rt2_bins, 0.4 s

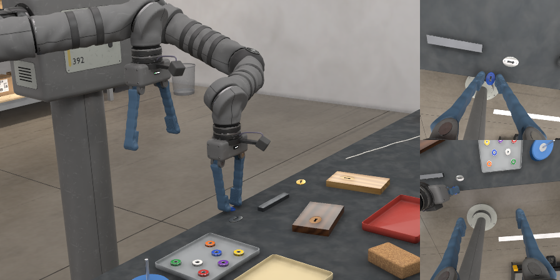R 509 -146 212, 0 0 -100, 16 -99 0, 124. L 561 29 17, 0 0 -100, 9 -100 0, 26. Camera 1543 -986 591, -69 67 -28, 71 71 -4

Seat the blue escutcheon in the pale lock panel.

0 128 128 128 128 128 128 0 119 127 130 126 152 128 200
